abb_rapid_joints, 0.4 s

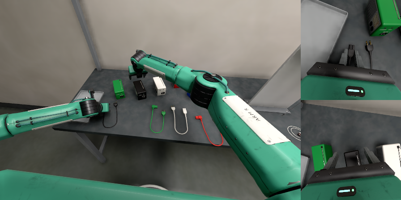R joints 82 -11 -90 41 69 -59 -145, 794 171 108, 45 21 -87, 38 -92 -2, 84. L joints 52 65 -78 118 27 -64 79, 575 344 16, 61 10 -78, 18 -98 2, 21. Torso joints 622. Camera 134 11 612, 67 7 -74, 11 -99 0
T_ROB_R: MoveAbsJ [82.1,-11.2,-90.4,40.5,68.9,-58.8,-145.4], vmax, fine, tool0;
T_ROB_R: g_MoveTo 84.1;
T_ROB_L: MoveAbsJ [52.1,64.7,-78.3,118.2,26.5,-64.3,78.6], vmax, fine, tool0;
T_ROB_L: g_MoveTo 20.7;
Set_torso [621.6];

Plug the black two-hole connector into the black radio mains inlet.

T_ROB_R: MoveAbsJ [81.6,-13.1,-90.7,37.5,68.5,-57.7,-148.1], vmax, fine, tool0;
T_ROB_L: MoveAbsJ [52.1,64.7,-78.4,117.9,26.7,-64.2,78.5], vmax, fine, tool0;
T_ROB_L: g_MoveTo 0.0;
